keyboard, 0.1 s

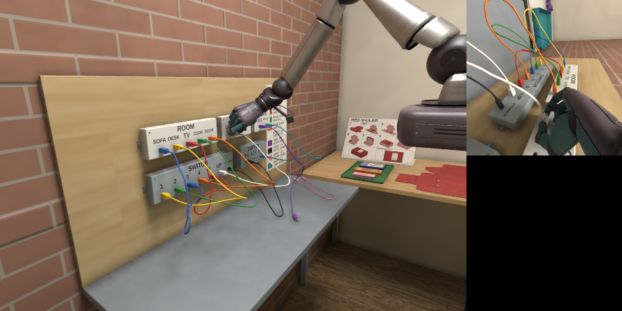R -7 158 965, -61 67 42, -55 2 -84, 3, tips 19 34 107, 18 59 108, 6 45 63, -10 42 56, -22 42 51. Base. Camera 1278, -1 24 97, 100 4 0

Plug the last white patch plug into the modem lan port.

> a2 w1 x3
